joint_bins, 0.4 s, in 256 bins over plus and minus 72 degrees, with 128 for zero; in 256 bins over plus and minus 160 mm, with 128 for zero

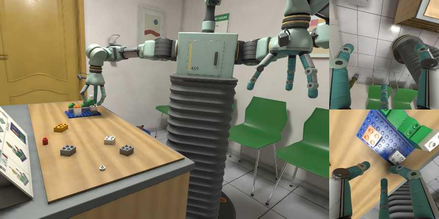R joints 101 114 -106 130 -135 106 16, 207 -526 85, 3 -6 -100, -84 53 -5, 44, tips 0 -45 147, 20 12 147, -20 11 147. L joints 104 44 -88 102 -121 123 -73, 481 227 250, 0 0 -100, 0 -100 0, 142, tips 0 82 147, 71 -41 147, -71 -41 147. Torso joints 342. Base. Camera 1067 27 298, -95 -21 -23, -22 97 6

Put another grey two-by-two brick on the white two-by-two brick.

130 92 119 113 139 115 136 80 128 128 128 128 128 128 128 128 128 128 128 128 129 128 128 129 255 128 128 128 128 128 128 128 128 128 130 128 128 128
